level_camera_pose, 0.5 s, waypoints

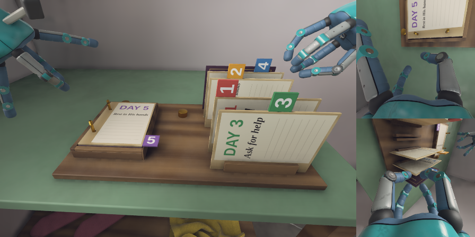R 229 95 332, -74 67 4, -44 -52 73, 28, tips 0 -21 123, 21 0 123, 0 21 123, -21 0 123. L -225 122 312, 38 86 34, 62 3 -78, 31, tips 0 23 123, 96 0 108, 0 -22 123, -96 0 108. Base. Head 12 34. Camera 234, 0 55 83, 100 0 0
R557524333426567504456448573028t500500500i500500500m500500500r500500500 L444530328538586534562503422031t500500500i500500500m500500500r500500500 B500500500 E500500

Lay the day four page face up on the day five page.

R550530334426567503455448573013t500505501i493500500m500493500r505500500 L444530328538586534562503422032i501500500r499500500
